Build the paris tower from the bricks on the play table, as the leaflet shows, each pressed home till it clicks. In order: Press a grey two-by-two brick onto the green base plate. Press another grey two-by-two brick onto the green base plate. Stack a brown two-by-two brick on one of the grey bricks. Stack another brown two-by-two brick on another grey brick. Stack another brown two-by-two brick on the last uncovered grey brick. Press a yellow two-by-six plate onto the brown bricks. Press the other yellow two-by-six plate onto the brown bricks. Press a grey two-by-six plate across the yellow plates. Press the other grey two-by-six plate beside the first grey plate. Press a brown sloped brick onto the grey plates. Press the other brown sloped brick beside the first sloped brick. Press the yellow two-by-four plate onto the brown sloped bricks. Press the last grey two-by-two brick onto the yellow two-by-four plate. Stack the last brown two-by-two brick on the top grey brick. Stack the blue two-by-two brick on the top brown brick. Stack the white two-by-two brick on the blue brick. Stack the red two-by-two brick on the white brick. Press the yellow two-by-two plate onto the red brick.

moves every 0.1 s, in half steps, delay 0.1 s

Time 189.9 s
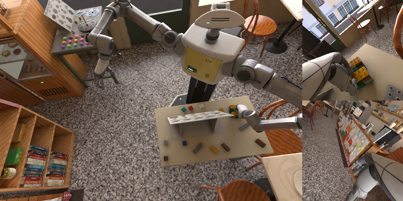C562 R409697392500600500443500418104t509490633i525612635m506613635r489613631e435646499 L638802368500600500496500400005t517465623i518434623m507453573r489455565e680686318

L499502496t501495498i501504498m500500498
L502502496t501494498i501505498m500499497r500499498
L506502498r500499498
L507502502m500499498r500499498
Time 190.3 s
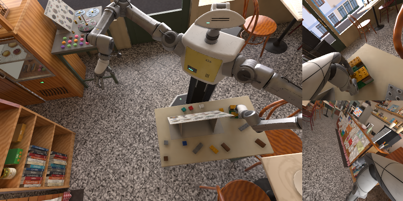C562 R409697392500600500443500418104t509490633i525612635m506613635r489613631e435646499 L638802368500600500496500400005t517464622i518433623m507452571r489455564e680686318

L502500503r500499498
L500502503
L498506501t501495499m500500499
L498512501t500496499i500504499m500501500r500501500
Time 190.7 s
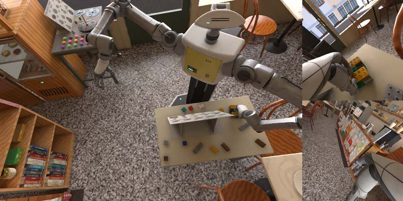C562 R409697392500600500443500418104t509490633i525612635m506613635r489613631e435646499 L638802368500600500496500400006t517464622i518433623m507451570r489454561e680686318

L500516500t500495499r500501501
L500520500t501494499i501504499m500500501
L500524500i501505499
L500522500m500499499r500499499
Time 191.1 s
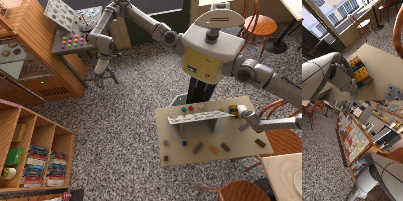C562 R408697392500600500443500418104t509490633i525612635m506613635r489613631e435646499 L638803368501600500496500400006t517465621i519434622m507452570r489454562e680688318

hold
hold
L500508500t500495500i500503500
L500496500t500498500i500501500
L500494500t500501500i500500499m500500501
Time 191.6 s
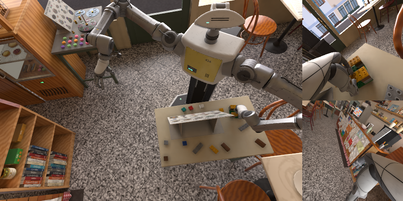C562 R408697392500600500443500418104t509490633i525612635m506613635r489613631e435646499 L638803368501600500497500400006t517465622i519434622m507451569r489454561e680687318

Lt500502499i500499499
Lt500502499
Lt500502500i500498501m500500501r500501501
Lt499503501i499497502m500501505r500502505
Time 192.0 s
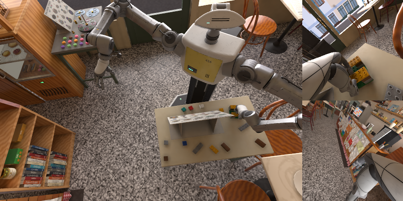C562 R409697392500600500443500418104t509490633i525612635m506613635r489613631e435646499 L638802368500600500496500400009t517467621i519433621m507451570r489454561e680687318

Li499497502m500502507r500503507
L501496502i499497501m500501508r500502507
L501492502r500501505
L501490502t500501500m499500503r500500503
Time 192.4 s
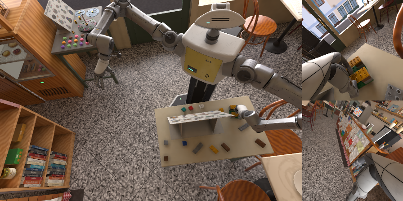C562 R409697392500600500443500418104t509490633i525612635m506613635r489613631e435646499 L638802368500600500496500400012t516469622i518429623m507453577r489457569e680686319

L501492502
Lm500500501r500500501
L500498500m500500501
hold
